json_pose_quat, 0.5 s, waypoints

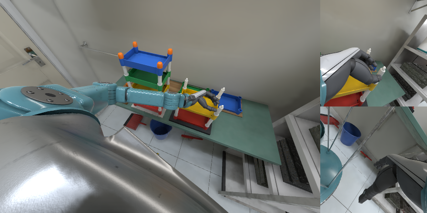R 129 -223 600, 4 -4 -100, 92 38 2, 96, tips 15 -12 123, 21 106 124, 4 106 125. L 498 29 1055, 20 -91 -37, -98 -19 -5, 28, tips 15 -25 125, 21 -68 125, 4 -68 125. Base. Head 38 53. Camera 95 46 1459, 47 37 -80, 62 -79 0
{"right": {"position": [0.129, -0.223, 0.600], "rotation": [0.028, 0.556, 0.831, -0.005], "gripper": 0.096, "thumb": [0.015, -0.012, 0.123], "index": [0.021, 0.106, 0.124], "middle": [0.004, 0.106, 0.125]}, "left": {"position": [0.498, 0.029, 1.055], "rotation": [0.342, 0.631, -0.535, 0.446], "gripper": 0.028, "thumb": [0.015, -0.025, 0.125], "index": [0.021, -0.068, 0.125], "middle": [0.004, -0.068, 0.125]}, "base": [0.000, 0.000, 0.000], "head": [0.666, 0.928]}

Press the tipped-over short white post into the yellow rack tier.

{"right": {"position": [0.128, -0.224, 0.600]}, "left": {"position": [0.472, 0.053, 1.075], "rotation": [0.315, 0.624, -0.602, 0.386], "thumb": [0.015, -0.025, 0.124], "middle": [0.004, -0.069, 0.125]}, "base": [0.000, 0.001, 0.000]}
